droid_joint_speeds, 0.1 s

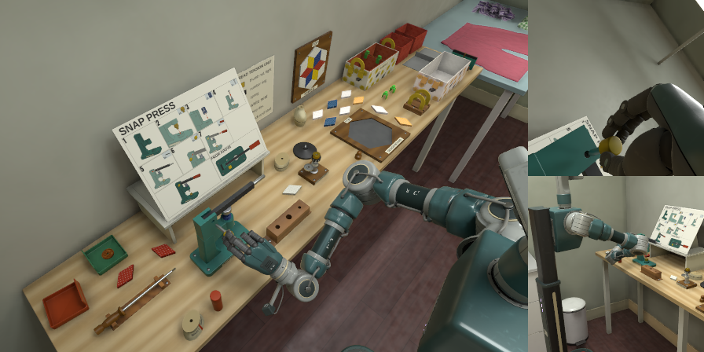R joints 65 17 -114 97 -63 -94 81, 568 77 1014, 99 -14 0, 7 50 87, 13, tips 15 32 124, 24 58 125, 6 61 126, -10 43 56, -22 42 51. Torso joints 723. Base. Camera 229 399 1771, 39 -54 -75, -80 -60 1

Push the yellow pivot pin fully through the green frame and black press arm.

[0.00, -0.01, 0.01, -0.02, 0.01, 0.01, 0.01, 1.00, 0.000, 0.000, 0.000, 0.000, 0.000, 0.000, 0.000, 0.000, 0.000, 0.000, 0.000, 0.000, 0.000, 0.000, 0.000, 0.000, 0.000, 0.000, 0.00]
